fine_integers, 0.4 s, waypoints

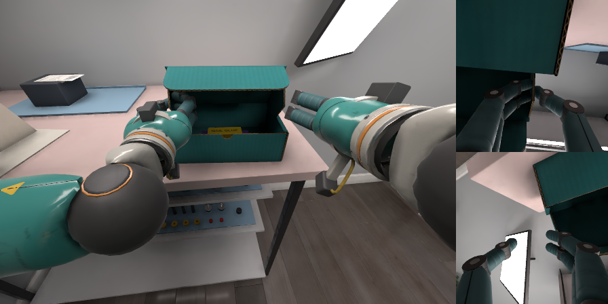R 462 -150 922, 95 -9 -28, 16 96 24, 46, tips 0 -33 146, 12 30 147, -12 30 146. L 516 106 916, 100 8 -2, -8 100 -6, 0, tips 0 8 144, 12 -6 145, -12 -7 144. Base. Head 0 38. Camera 194 0 1049, 79 0 -62, 0 -100 0
46192,-14987,92234,3214,18323,1103,4591,0,-3277,14570,1151,3046,14678,-1152,3001,14645,51599,10635,91604,-1056,15882,170,0,0,826,14373,1152,-561,14530,-1152,-716,14447,0,0,0,6,6639

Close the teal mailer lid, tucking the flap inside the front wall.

46380,-15027,97395,8598,22160,3000,4611,0,-3195,14600,1152,3010,14656,-1151,3101,14645,51704,10668,91317,-1048,15980,239,0,0,-774,13572,1151,1438,13431,-1151,-14,14245,-2,13,0,95,6619
